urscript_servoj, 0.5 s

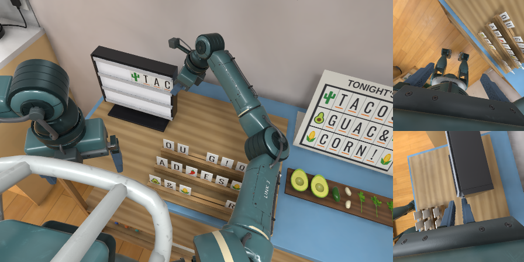R joints 84 38 -58 63 88 -90 -35, 623 -245 235, 23 38 -89, 85 -52 0, 16. L joints 131 15 -83 101 -48 98 -89, 289 -7 380, 0 0 -100, 0 -100 0, 110. Torso joints 419. Base. Camera 15 -125 832, 57 -19 -80, -24 -97 7
servoj([1.4579, 0.6579, -1.0175, 1.1015, 1.5370, -1.5788, -0.6084]) # right
rq_move(217) # right
servoj([2.2818, 0.2578, -1.4549, 1.7544, -0.8336, 1.7030, -1.5501]) # left
rq_move(0) # left
set_torso([0.419])
set_base([0.000, 0.000, 0.0000])

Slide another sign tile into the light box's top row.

servoj([1.2702, 0.8956, -0.9690, 1.5700, 1.5672, -1.5049, -0.4094]) # right
set_base([0.000, 0.000, -0.0001])
